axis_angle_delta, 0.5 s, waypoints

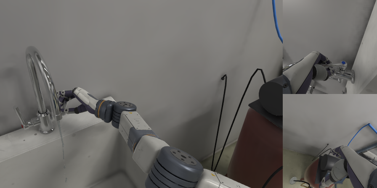R 493 -27 1138, 0 0 -100, 100 0 0, 96, tips 15 -12 123, 21 106 124, 4 106 125, -13 107 122, -28 104 102. L 636 734 953, 13 89 -43, -82 -15 -55, 1, tips 15 -41 125, 22 -64 127, 4 -51 125, -12 -51 122, -28 -91 109. Base. Camera -110 679 1576, 76 -22 -62, -25 -97 3

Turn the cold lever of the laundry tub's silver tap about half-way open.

right position: -0.1 0.0 0.0; rotation: -0.14 -0.98 -0.11 0.1
left position: -0.8 -0.3 -0.6; rotation: 0.30 -0.95 -0.07 4.8; gripper: 0.0; thumb: 0.4 -2.8 -1.5; index: -0.2 2.4 -0.9; middle: 0.0 0.9 -0.5; ring: 0.0 0.3 0.0; little: 0.0 0.4 0.1
base: 0.0 0.0 0.0
